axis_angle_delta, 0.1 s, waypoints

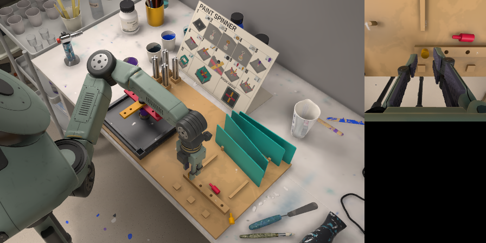R 563 -144 83, 0 0 -100, 8 -100 0, 30. Camera 146 -634 1195, 37 48 -80, 78 -62 -1

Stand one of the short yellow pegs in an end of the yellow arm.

position: 0.0 0.0 -2.4; rotation: 0.23 -0.49 0.84 0.1
